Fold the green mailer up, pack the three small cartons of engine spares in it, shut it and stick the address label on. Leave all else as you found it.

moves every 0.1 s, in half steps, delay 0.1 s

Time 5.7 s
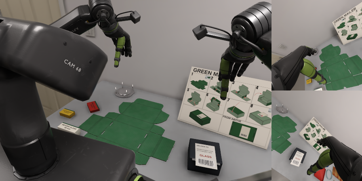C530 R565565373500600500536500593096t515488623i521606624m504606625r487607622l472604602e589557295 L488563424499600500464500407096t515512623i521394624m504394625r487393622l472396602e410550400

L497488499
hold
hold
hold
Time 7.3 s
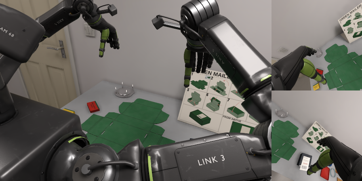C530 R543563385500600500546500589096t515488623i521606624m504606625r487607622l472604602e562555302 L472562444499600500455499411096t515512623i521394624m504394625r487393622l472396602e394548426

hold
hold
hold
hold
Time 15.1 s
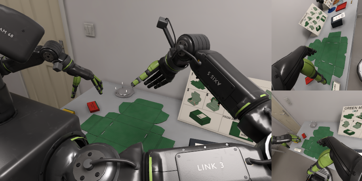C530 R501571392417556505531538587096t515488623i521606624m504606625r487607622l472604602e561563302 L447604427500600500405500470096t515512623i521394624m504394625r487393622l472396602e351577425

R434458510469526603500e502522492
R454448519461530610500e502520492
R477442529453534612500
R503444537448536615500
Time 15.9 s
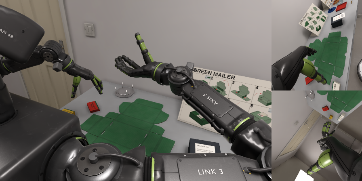C530 R498547409455435561447574541096t515488623i521606624m504606625r487607622l472604602e562572301 L447604427500600500405500470096t515512623i521394624m504394625r487393622l472396602e351577425

R570514555436532614500
R563532547436530610500
R555550536437528607500e499508523
R542562525437530605500
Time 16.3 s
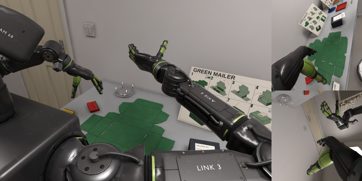C530 R517555423528472592408519534096t515488623i521606624m504606625r487607622l472604602e562573306 L447604427500600500405500470096t515512623i521394624m504394625r487393622l472396602e351577425

R528576512438530597500
R512582500438528590500
R499584487440528585500
R488580475440528577500
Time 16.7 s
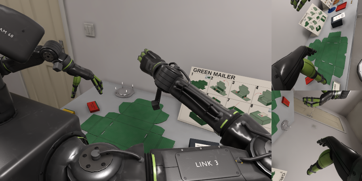C530 R521576424543541580420476555096t515488623i521606624m504606625r487607622l472604602e562575310 L447604427500600500405500470096t515512623i521394624m504394625r487393622l472396602e351577425

R478576464440528569500e498508522
R472568458444526559500e496510525
R469560453446526551500e497508523
R467550450449524543500
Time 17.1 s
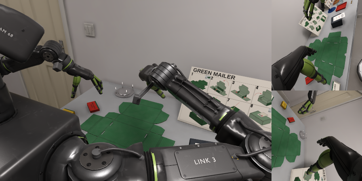C530 R515593414526586545448473581096t515488623i521606624m504606625r487607622l472604602e561576315 L447604427500600500405500470096t515512623i521394624m504394625r487393622l472396602e351577425

R469540449454520536500
R471532452459516530500
R474524458465514524500e498508513
R479516463471512519500
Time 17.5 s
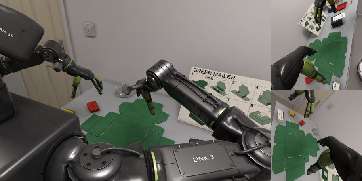C530 R508602403507599514464490593096t515488623i521606624m504606625r487607622l472604602e561577317 L447604427500600500405500470096t515512623i521394624m504394625r487393622l472396602e351577425

R485512469477510513500
R487506477483506507500
R492502486489504504500 L499498498
R496500493
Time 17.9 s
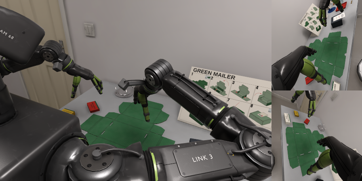C530 R505604397500600500470500595096t515488623i521606624m504606625r487607622l472604602e561577319 L447604427500600500405500470096t515512623i521394624m504394625r487393622l472396602e351577425

hold
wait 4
R499496498
hold
hold
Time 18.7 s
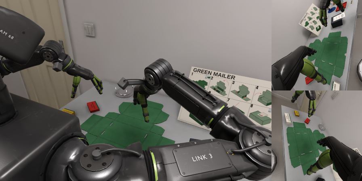C530 R505604397500600500470500595096t515488623i521606624m504606625r487607622l472604602e561577319 L447604427500600500405500470096t515512623i521394624m504394625r487393622l472396602e351577425

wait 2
Ri499500500m500487500r500495501
Ri497500500m500461491r500472499l501485506
Ri495500500m501443468r501440477l505454502
Ri495500500m502452453r502441452l507436478
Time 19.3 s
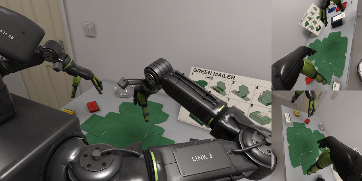C530 R505604397500600500470500595090t515488623i519606624m504580622r487589622l472596606e561577319 L447604427500600500405500470096t515512623i521394624m504394625r487393622l472396602e351577425

Rm502476459r504464447l506451454
Rm501494478r503491466l504479458
Rr500500488l501499479
Rr500501497l500502493
